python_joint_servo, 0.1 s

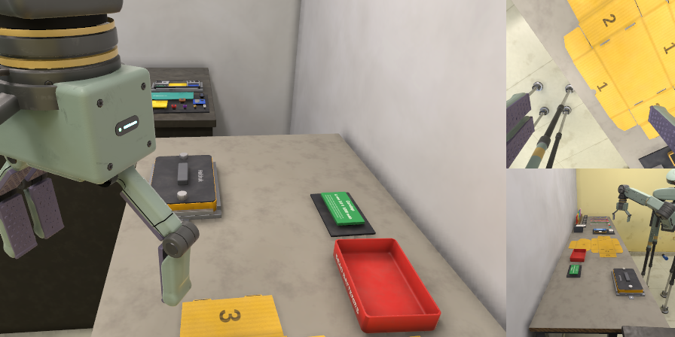R joints -2 115 66 100 60 107 72, 470 -355 255, 0 0 -100, 0 -100 0, 120. Torso joints 614. Base. Camera 313 -541 459, 81 35 -47, 41 -91 3
arm.servo_j([-0.027, 2.008, 1.149, 1.740, 1.045, 1.870, 1.253])
arm.gripper.move(0.120)
torso.move(0.614)
base.move(0.000, 0.000, 0.000)

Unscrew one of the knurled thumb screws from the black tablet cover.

arm.servo_j([-0.028, 2.008, 1.148, 1.741, 1.045, 1.870, 1.253])
base.move(0.019, 0.026, -0.052)
